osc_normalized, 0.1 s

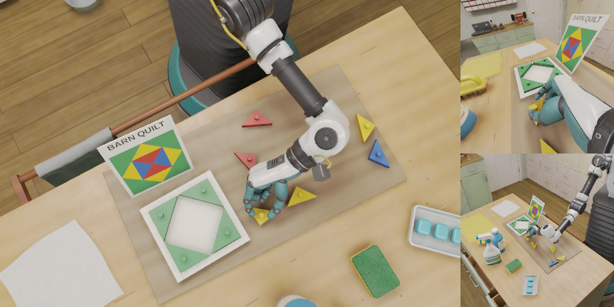R 549 -436 928, 45 -54 -71, -76 -65 0, 13, tips 15 27 125, 15 67 126, 7 43 74, -10 40 66, -21 39 60. Base. Camera 585 -558 1850, -19 17 -97, 68 74 0

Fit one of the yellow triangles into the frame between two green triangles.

[-0.001, 0.001, -0.013, 0.000, 0.000, 0.000, 0.86, 0.000, 0.009, 0.000, 0.000, -0.010, 0.000, 0.000, 0.000, 0.000, 0.000, 0.000, 0.000, 0.000, 0.000, 0.000, 0.000, 0.000, 0.000]
